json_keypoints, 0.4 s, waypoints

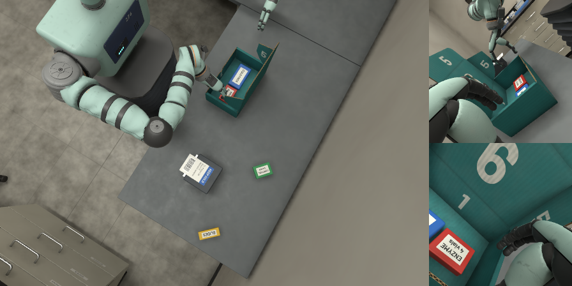R 414 48 908, 1 1 -100, 99 -11 1, 59, tips 13 3 105, 18 75 105, 4 75 105. L 441 386 939, 3 -31 -95, -10 94 -31, 70, tips 13 2 104, 17 -80 105, 4 -81 105. Base. Camera 597 -277 1888, -8 14 -99, 87 50 0
{"right": {"points": [412.6, 47.2, 1028.4, 374.2, 52.8, 908.2, 452.9, 43.9, 908.7], "thumb": [12.8, 3.4, 104.6], "index": [17.5, 75.1, 105.3], "middle": [3.8, 75.3, 105.3]}, "left": {"points": [437.8, 423.2, 1053.1, 436.6, 428.2, 925.1, 445.7, 343.4, 953.2], "thumb": [12.9, 2.0, 104.4], "index": [17.4, -80.2, 105.2], "middle": [3.6, -80.5, 105.1]}, "base": [0.0, 0.0, 0.000]}

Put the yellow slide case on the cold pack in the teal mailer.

{"right": {"points": [426.8, -35.9, 1038.5, 388.3, -26.9, 918.3, 466.2, -45.2, 918.6], "thumb": [12.9, 2.5, 104.5], "index": [17.5, 75.4, 105.3], "middle": [3.9, 75.6, 105.3]}, "left": {"points": [438.3, 423.1, 1052.9, 436.7, 427.8, 924.9, 445.9, 343.1, 953.1], "thumb": [13.0, 1.9, 104.5], "index": [17.3, -80.4, 105.1], "middle": [3.6, -80.7, 105.1]}, "base": [0.6, 0.1, 0.000]}
